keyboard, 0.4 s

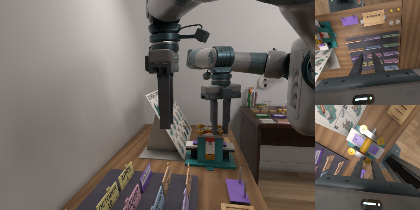R 217 224 695, 0 100 0, 98 0 20, 31. L 18 126 475, 0 100 1, -22 1 -98, 33. Camera 363, -1 17 98, 100 3 0

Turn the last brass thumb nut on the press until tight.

R> a1 q48
